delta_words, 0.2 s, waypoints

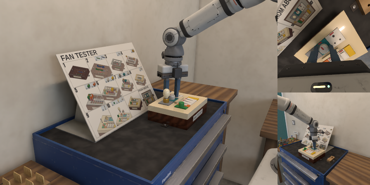R 131 305 935, -1 100 0, 93 1 36, 34. Camera 389, 0 30 95, 100 -1 0

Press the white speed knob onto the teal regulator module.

R right 0 tipaway 0 open 8
